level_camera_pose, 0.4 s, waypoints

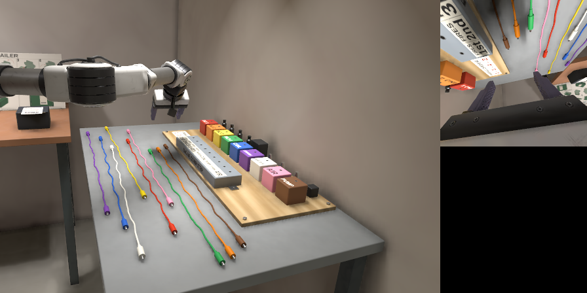R -174 316 1198, -25 76 59, -92 -1 -39, 82. Base. Camera 443, 2 33 94, 100 -6 0
R456579550475576559408499461082 B500500500

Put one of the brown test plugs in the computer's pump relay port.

R457594550475576559408500461021
